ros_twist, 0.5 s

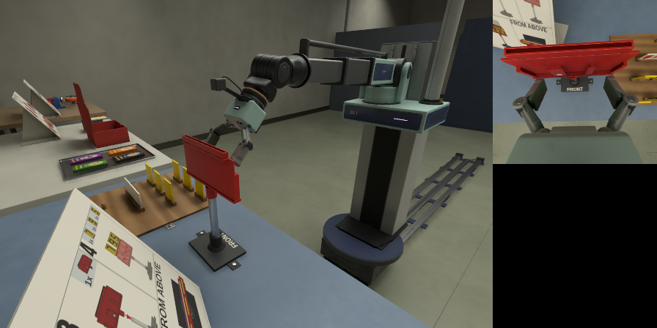R 1014 102 221, 68 0 -74, 0 -100 0, 96. Camera 1286 540 419, -57 -72 -39, -78 63 -3

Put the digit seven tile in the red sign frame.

twist: {linear: {x: -0.048, y: -0.264, z: -0.025}, angular: {x: -0.01, y: 0.53, z: 0.00}}
gripper: {position: 0.065}
